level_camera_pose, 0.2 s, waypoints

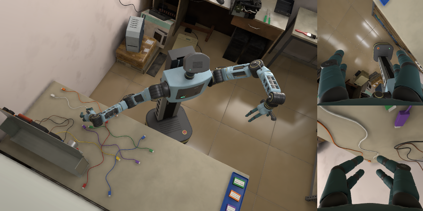R -408 1628 751, -52 66 55, -72 0 -69, 28, tips 19 -22 131, 19 22 131, -19 22 131, -19 -22 131. L 730 1269 615, 0 100 0, -95 0 -32, 112, tips 19 66 131, 19 -66 131, -19 -66 131, -19 66 131. Base. Camera 1730, 8 89 46, 100 -8 0
R398907438448566555428500431028t500500500i500500500m500500500r500500500 L683817404500600500405500468112t500500500i500500500m500500500r500500500 B500500500

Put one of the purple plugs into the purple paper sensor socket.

R398907432448565555428500431028
